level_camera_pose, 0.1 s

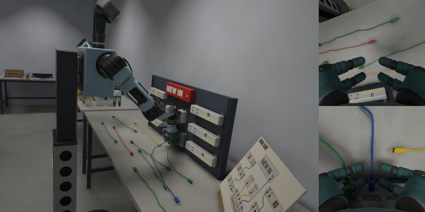R 116 545 1349, 4 100 2, -44 0 90, 27, tips 19 -22 109, 19 21 109, -19 21 109, -19 -21 109. L -280 418 1664, 3 100 0, -15 0 99, 23, tips 19 20 109, 19 -20 109, -19 -20 109, -19 20 109. Base. Camera 589, 2 22 97, 100 -9 0
R529636587504600502456500590027t500500500i500500500m500500500r500500500 L430605666503600500485500599023t500500500i500500500m500500500r500500500 B500500500

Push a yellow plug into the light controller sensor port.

R529636587504600502456500590025t500502500 L430604666503600500485500599024
